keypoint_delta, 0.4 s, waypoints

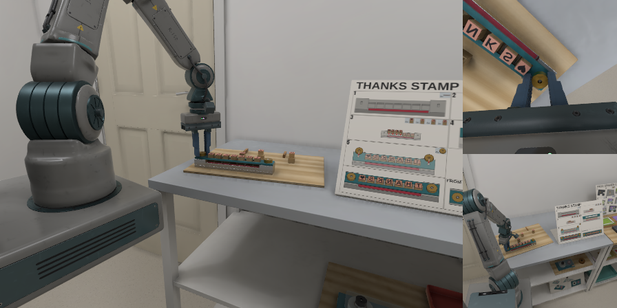R -91 223 808, 0 100 1, -88 0 -47, 23. Base. Camera 276, 0 27 96, 100 0 0

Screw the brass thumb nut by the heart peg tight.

R500499501490501529508501469 B500500500
